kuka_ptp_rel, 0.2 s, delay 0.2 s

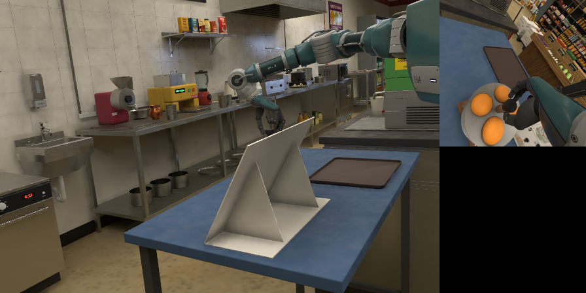R joints 96 67 -114 62 -85 110 -13, 418 -554 197, 2 2 -100, -100 -8 -2, 34, tips 15 22 125, 24 72 125, 6 71 125, -10 40 66, -21 39 59. Torso joints 821. Base. Camera 484 886 440, 8 -98 -20, -99 -7 -9

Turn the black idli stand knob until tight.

PTP_REL {A1 3.74, A2 4.63, A3 -2.63, A4 10.91, A5 -10.81, A6 -4.83, A7 -13.54}
GRIP(34.8)
